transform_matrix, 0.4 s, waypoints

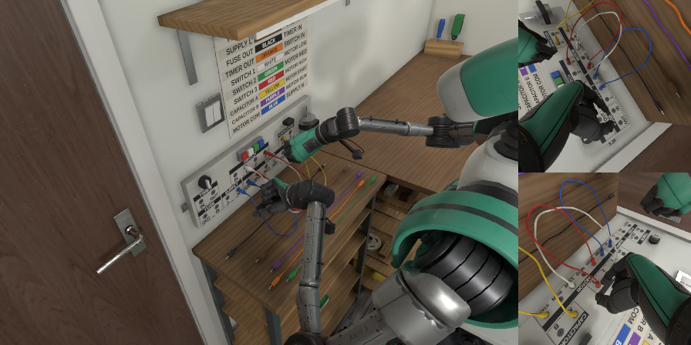R 573 -87 206, 82 -33 -47, 17 92 -34, 7, tips 15 32 124, 16 63 125, 6 43 71, -10 41 62, -22 40 56. L 508 147 173, 66 55 -51, -49 83 26, 8, tips 15 -31 124, 15 -63 125, 7 -44 74, -10 -40 66, -21 -39 60. Base. Camera 26 596 831, 56 -54 -63, -74 -66 -9
right matrix: -0.550 0.168 0.818 0.573 -0.202 0.924 -0.326 -0.087 -0.810 -0.345 -0.474 0.206; gripper: 0.007; thumb: 0.015 0.032 0.124; index: 0.016 0.063 0.125; middle: 0.006 0.043 0.071; ring: -0.010 0.041 0.062; little: -0.022 0.040 0.056
left matrix: -0.566 -0.489 0.664 0.508 -0.075 0.833 0.549 0.147 -0.821 0.261 -0.508 0.173; gripper: 0.008; thumb: 0.015 -0.031 0.124; index: 0.015 -0.063 0.125; middle: 0.007 -0.044 0.074; ring: -0.010 -0.040 0.066; little: -0.021 -0.039 0.060
base: 0.000 0.000 0.000

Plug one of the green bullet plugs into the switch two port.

right matrix: -0.407 0.431 0.805 0.523 0.008 0.883 -0.469 -0.141 -0.914 -0.185 -0.362 0.193; thumb: 0.015 0.031 0.124; index: 0.015 0.063 0.125; middle: 0.007 0.043 0.074; ring: -0.010 0.041 0.065; little: -0.022 0.040 0.058
left matrix: -0.489 -0.665 0.565 0.470 -0.219 0.720 0.658 0.150 -0.845 0.198 -0.498 0.161; middle: 0.007 -0.044 0.075
